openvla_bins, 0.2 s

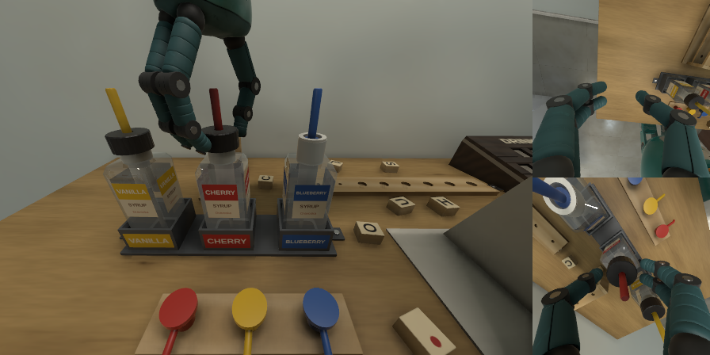R -52 -54 199, -4 89 46, -54 37 -76, 51, tips 0 -35 145, 12 34 147, -12 34 146. L -368 -159 196, 0 87 50, 100 -4 7, 40, tips 0 29 145, 12 -28 147, -12 -28 146. Base. Head 0 30. Camera 218, 0 -87 -50

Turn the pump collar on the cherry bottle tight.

128 128 128 130 55 86 105 128 128 128 128 128 128 128 128 128 128 128 128 128 128 128 82 128 128 128 128 128 128 128 128 128 128 128 128 128 128
